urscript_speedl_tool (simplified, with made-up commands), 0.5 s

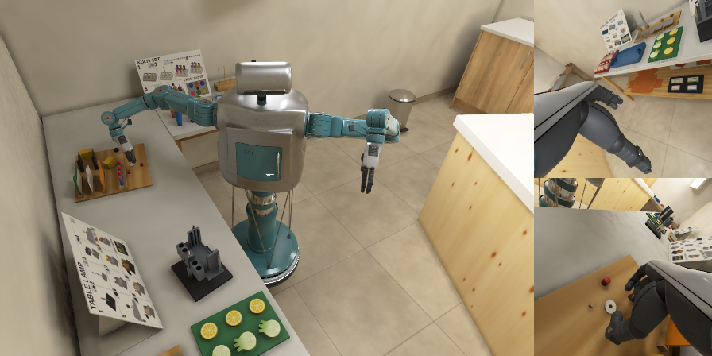R -650 1088 1361, 0 100 0, 61 0 -79, 27, tips 16 18 107, 16 76 108, 6 44 74. L 377 827 954, 0 100 0, 15 0 99, 96, tips 15 12 123, 21 -106 124, 4 -106 125. Base. Camera 1129, 2 66 75, 100 -3 0

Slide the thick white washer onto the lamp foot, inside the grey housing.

right: speedl(in_tool([-0.002, 0.001, 0.051, -0.01, 0.02, 0.00]), a=5)
right: rq_move(210)
right: set_thumb([0.000, 0.004, 0.000])
right: set_index([0.003, -0.014, 0.000])
right: set_middle([0.000, 0.000, 0.000])
left: speedl(in_tool([0.000, 0.000, 0.000, 0.00, 0.00, 0.00]), a=5)
left: rq_move(0)
left: set_thumb([0.000, 0.000, 0.000])
left: set_index([0.000, 0.000, 0.000])
left: set_middle([0.000, 0.000, 0.000])
set_base([0.000, 0.000, 0.000])
